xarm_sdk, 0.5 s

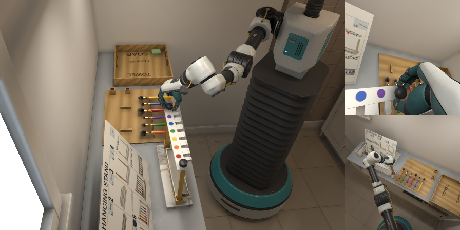R 664 -257 259, -1 1 -100, 20 -98 -1, 25, tips 16 27 124, 24 67 126, 6 67 126, -10 40 59, -22 40 52. Base. Camera 1378 243 1016, -61 -41 -68, -60 80 6
arm.set_servo_cartesian([663.7, -256.7, 258.8, -179.5, 0.4, 11.5])
arm.set_gripper_position(221)
arm.move_thumb(15.5, 26.7, 124.4)
arm.move_index(23.8, 66.5, 125.8)
arm.move_middle(5.9, 66.8, 125.6)
arm.move_ring(-9.9, 40.5, 58.6)
arm.move_little(-22.0, 39.8, 52.5)
base.move(0.0, 0.0, 0.0)

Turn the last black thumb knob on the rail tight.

arm.set_servo_cartesian([662.6, -256.5, 258.4, -179.0, 0.0, 49.0])
arm.set_gripper_position(241)
arm.move_thumb(15.7, 25.1, 124.4)
arm.move_index(23.8, 67.5, 125.8)
arm.move_middle(6.0, 67.9, 125.5)
arm.move_ring(-10.0, 40.5, 58.9)
arm.move_little(-21.3, 40.6, 52.1)
base.move(0.1, -0.1, 0.0)
